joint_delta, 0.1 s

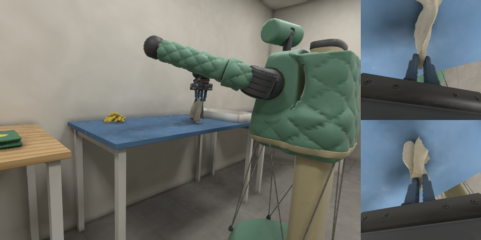R joints 109 36 -103 105 110 -84 -86, 727 -79 984, -10 6 -99, -47 -88 0, 8. L joints 111 30 -101 120 -81 78 -120, 622 -24 985, 11 -6 -99, -47 -88 0, 13. Torso joints 545. Base. Camera -354 1129 1040, 72 -68 -14, -69 -73 4

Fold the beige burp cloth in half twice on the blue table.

R505508512509507481455498 L514479508500515508574494 B500500500
